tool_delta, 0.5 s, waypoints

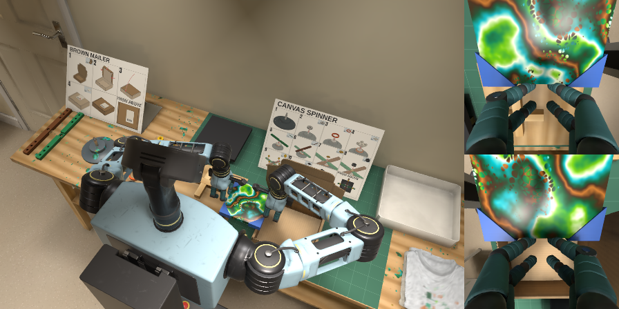R 152 1170 679, -4 100 2, 41 0 91, 16, tips 19 -16 132, 19 17 132, -19 16 131, -19 -16 131. L -29 1172 760, 2 100 -2, -40 -1 -91, 16, tips 19 16 131, 19 -16 131, -19 -16 131, -19 16 131. Base. Camera 1270, 0 78 63, 100 0 0

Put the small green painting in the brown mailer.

R362503493500500500501t501499499i500499500m500500500r500500500 L647498502501501500501t501501500i500499500m500500500r500500500 B500500500
